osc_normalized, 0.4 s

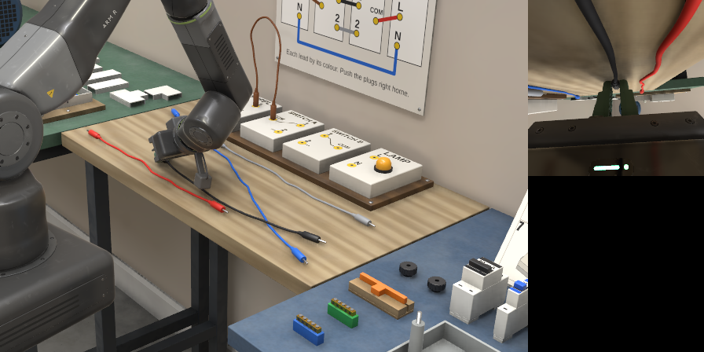R 549 161 815, 25 77 -58, -95 31 0, 10. Base. Camera -528 -939 1473, 71 57 -41, 63 -77 3

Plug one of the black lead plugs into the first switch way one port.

[0.020, -0.017, 0.139, -0.035, 0.005, 0.039, 1.00, 0.000, 0.000, 0.000]
